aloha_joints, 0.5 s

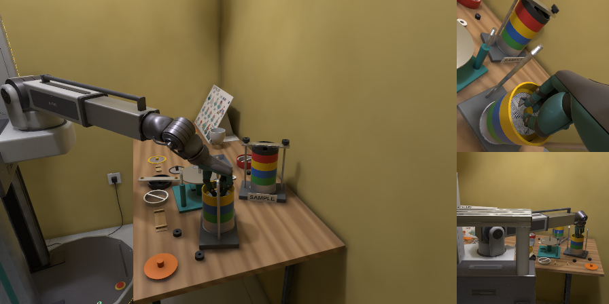R joints 58 87 211 28 -63 -62, 514 -601 927, -4 -8 -100, 99 -10 -3, 8, tips 14 36 122, 24 60 122, 6 60 123, -9 32 79, -18 32 70. Torso joints 672. Base. Camera 204 -1240 1376, 43 80 -40, 88 -47 0
[1.019, 1.512, 0.211, 0.482, -1.099, -1.077, 0.09, 0.014, 0.036, 0.122, 0.024, 0.060, 0.122, 0.006, 0.060, 0.123, -0.009, 0.032, 0.079, -0.018, 0.032, 0.070, 0.672, 0.000, 0.000, 0.000]

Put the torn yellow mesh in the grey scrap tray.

[1.018, 1.508, 0.211, 0.482, -1.096, -1.078, 0.00, 0.016, 0.041, 0.120, 0.023, 0.056, 0.121, 0.006, 0.058, 0.121, -0.009, 0.030, 0.072, -0.016, 0.031, 0.064, 0.672, 0.000, 0.000, 0.000]
